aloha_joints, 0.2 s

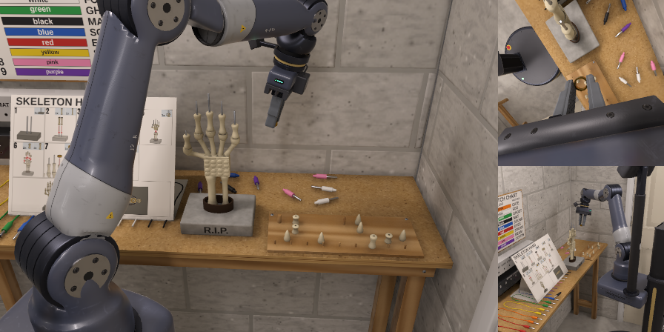R joints 27 33 62 13 91 -117, 514 -176 284, 1 24 -97, 100 -1 0, 20. Torso joints 508. Base. Camera -329 -404 674, 82 28 -50, 31 -95 -1
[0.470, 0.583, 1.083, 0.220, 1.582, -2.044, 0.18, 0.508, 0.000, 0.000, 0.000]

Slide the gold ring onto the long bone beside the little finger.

[0.398, 0.518, 1.087, 0.232, 1.628, -1.960, 0.00, 0.508, 0.000, 0.000, 0.000]
